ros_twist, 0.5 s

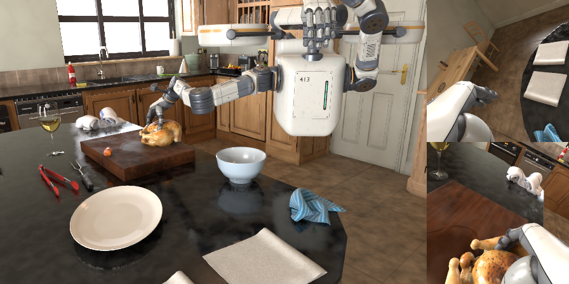R -34 -638 122, 18 -18 -97, -69 -72 0, 70, tips 21 1 123, 20 83 125, 5 90 125, -16 134 108, -36 121 88. L 433 -81 477, 0 0 -100, -100 0 0, 96, tips 15 12 123, 21 -106 124, 4 -106 125, -13 -107 122, -28 -104 102. Camera 1382 -249 511, -95 -9 -31, -9 100 -2

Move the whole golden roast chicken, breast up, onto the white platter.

right_twist: {linear: {x: -0.020, y: 0.017, z: 0.001}, angular: {x: -0.01, y: 0.00, z: -0.03}}
right_gripper: {position: 0.055}
right_thumb: {thumb_x: 0.000, thumb_y: 0.000, thumb_z: 0.000}
right_index: {index_x: 0.003, index_y: 0.000, index_z: 0.002}
right_middle: {middle_x: -0.007, middle_y: 0.004, middle_z: 0.003}
right_ring: {ring_x: 0.000, ring_y: 0.000, ring_z: 0.000}
right_little: {little_x: 0.000, little_y: 0.000, little_z: 0.000}
left_twist: {linear: {x: 0.000, y: 0.000, z: 0.000}, angular: {x: 0.00, y: 0.00, z: 0.00}}
left_gripper: {position: 0.096}
left_thumb: {thumb_x: 0.000, thumb_y: 0.000, thumb_z: 0.000}
left_index: {index_x: 0.000, index_y: 0.000, index_z: 0.000}
left_middle: {middle_x: 0.000, middle_y: 0.000, middle_z: 0.000}
left_ring: {ring_x: 0.000, ring_y: 0.000, ring_z: 0.000}
left_little: {little_x: 0.000, little_y: 0.000, little_z: 0.000}
